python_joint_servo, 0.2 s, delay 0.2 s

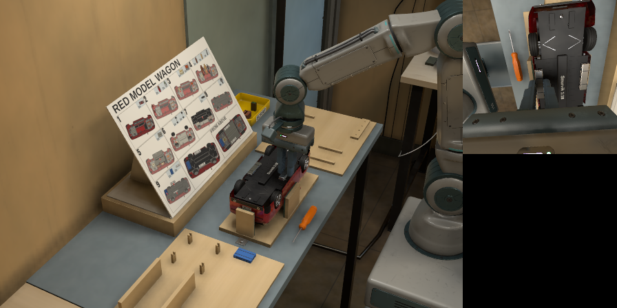R joints -9 3 13 117 -1 59 -68, 413 136 132, 1 0 -100, 100 0 1, 12. Torso joints 369. Camera -48 1219 983, 40 -72 -57, -88 -48 -2
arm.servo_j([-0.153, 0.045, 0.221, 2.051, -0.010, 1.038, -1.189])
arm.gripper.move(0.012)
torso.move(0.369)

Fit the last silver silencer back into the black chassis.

arm.servo_j([-0.152, 0.050, 0.219, 2.060, -0.015, 1.024, -1.190])
arm.gripper.move(0.000)
